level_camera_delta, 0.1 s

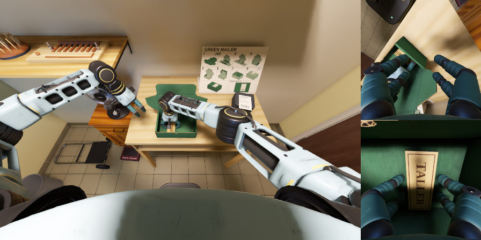R -55 646 369, 1 100 0, -100 1 1, 56, tips 19 -37 131, 19 36 131, -19 36 131, -19 -37 131. L -211 478 359, 25 97 2, -68 16 71, 44, tips 19 30 131, 19 -30 131, -19 -30 131, -19 31 131. Base. Head 0 58. Camera 1524, 0 85 53, 100 0 0

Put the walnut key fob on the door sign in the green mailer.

R501493501500500500501t500500500i500501500r500501500 L500500500500500500501t500500500i500500500m500500500r500500500 B500500500
